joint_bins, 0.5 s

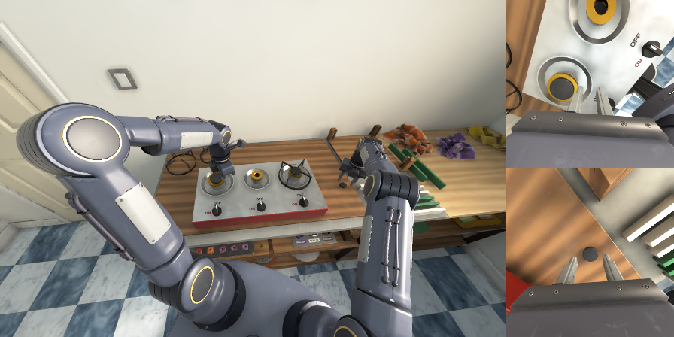R joints -4 71 -24 36 3 73 6, 679 -245 879, 0 0 -100, -18 -98 0, 48. L joints 1 14 -1 109 -23 59 -30, 406 266 1010, 0 0 -100, -65 -76 0, 24. Torso joints 535. Base. Head 19 48. Camera 48 26 1546, 63 22 -75, 33 -95 0

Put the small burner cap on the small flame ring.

128 128 128 128 128 128 128 111 142 119 109 120 134 133 161 55 128 128 128 128 128 128
